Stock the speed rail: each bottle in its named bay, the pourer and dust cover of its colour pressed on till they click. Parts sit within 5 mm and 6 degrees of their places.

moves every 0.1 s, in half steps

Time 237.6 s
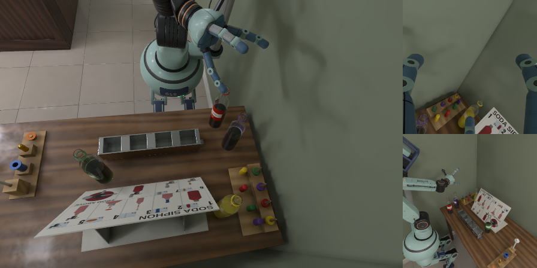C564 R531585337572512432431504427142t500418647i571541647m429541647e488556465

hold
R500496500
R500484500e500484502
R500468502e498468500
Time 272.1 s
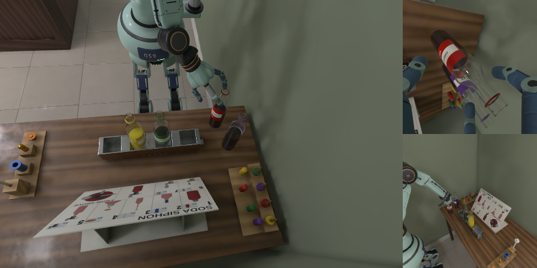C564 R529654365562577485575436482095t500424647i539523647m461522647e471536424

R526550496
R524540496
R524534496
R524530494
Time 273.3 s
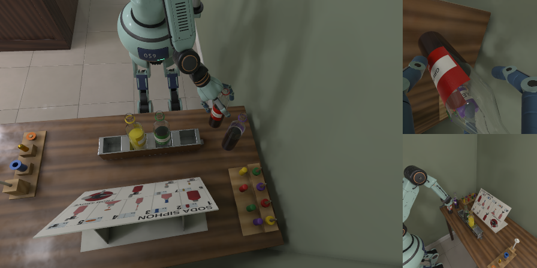C564 R538669363562577485575436482094t500424647i539522647m462522647e479546413

Ri494496503m506496503
Ri494496503m506496503
Ri493496502m506496502
Rt500500499i493496502m507496502
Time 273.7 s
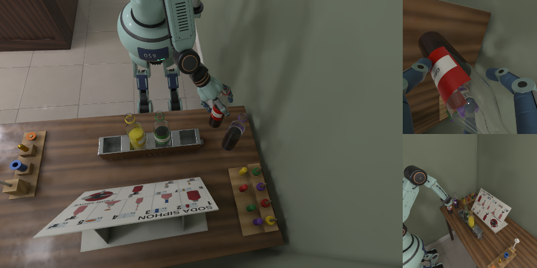C564 R538669363562577485575436482077t500430646i530517650m470517650e479546413

Rt500498500i492496501m508496501
Rt500496500i491495500m509495500
Rt500498501i490494499m510494499
Rt500502500i489494498m511494498
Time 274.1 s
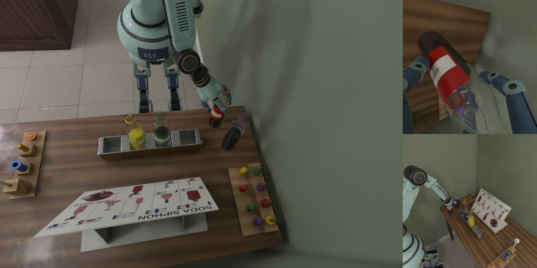C564 R538669363562577485575436483064t500427647i520512650m480511650e479546413

Rt500505500i489494498m511494498
Ri489494497m511494497
Ri489494497m512494497
Rt500503501
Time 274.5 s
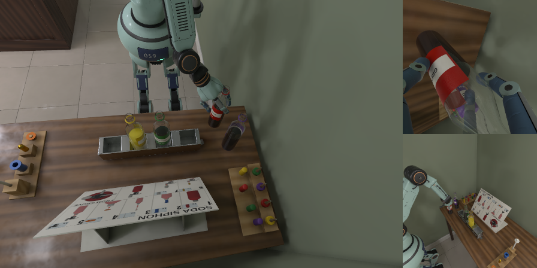C564 R538669363562577485575436483058t500428646i518510651m484510651e479546413

R500500500t500516501i486492493m513492493
R500490500t500528500i474485484m524485484
R500478500t500539498i464479473m534480473
R496456496500508500500t500541498i462477469m537477469
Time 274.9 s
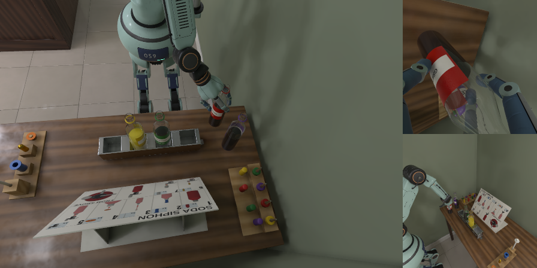C564 R538666363562577484575436482054t500432645i515511650m486511650e479544414

R487438491500516502500m536476469
R470424476502524502500i463476469
R453422459502532502500
R438434444500536502500
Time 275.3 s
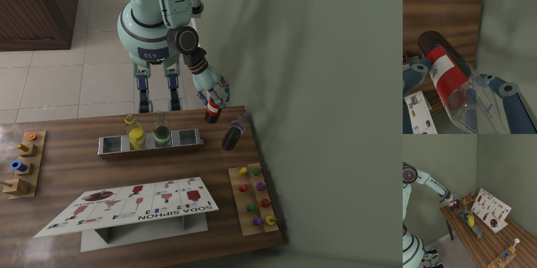C564 R531650356557578473570437466053t500432645i515511649m486511650e473536424

R430452438500536502500
R424472435500536502500
R424488437500536502500
R432502444500532502500i464476471m535475470
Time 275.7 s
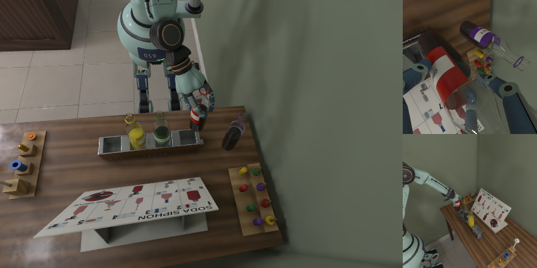C564 R516646343548578460560438450053t500432645i515511649m486511650e468534426

R443508456500526502500
R462508472500518502500
R479504485500512502500
R492502495
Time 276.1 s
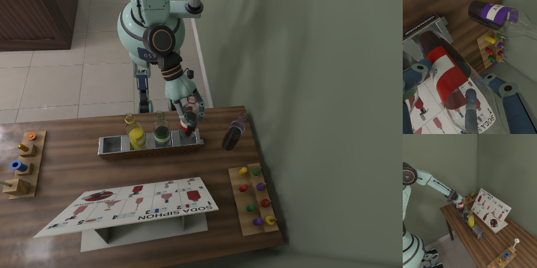C564 R507647335541579454553438442053t500432645i515511649m486511650e467535423

R498500500500502500500
Ri464476470m534474470
hold
hold
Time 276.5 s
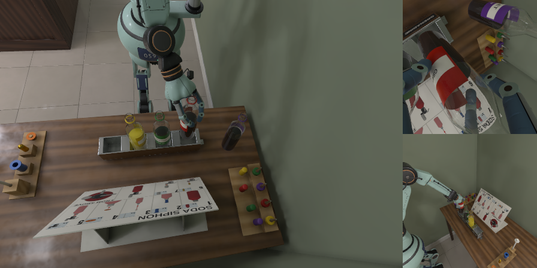C564 R507648335541578453552438441053t500432645i515511649m486510650e467536423

R500500502498500500500
R500502500498500496500
R500510498498500496500
R500518498498500498500
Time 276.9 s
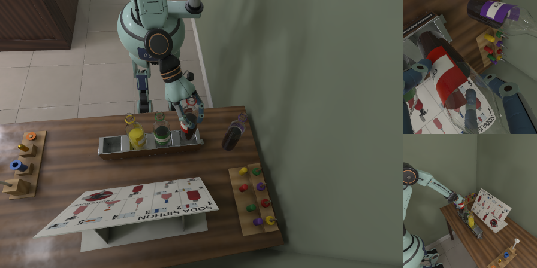C564 R507649334542577452551436443053t500432645i515511649m486510650e467536422

R500522500
R500524500
R498522502
R498514502
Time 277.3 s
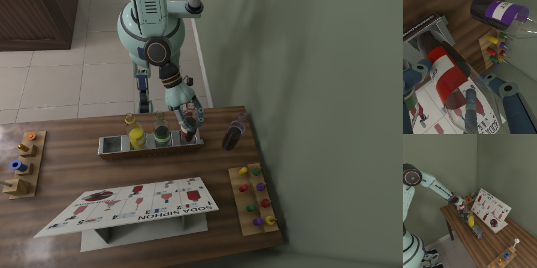C564 R507654334543576452551435443053t500432645i515511649m486510650e468539418

R500508502
hold
Rm534473470
R498496502
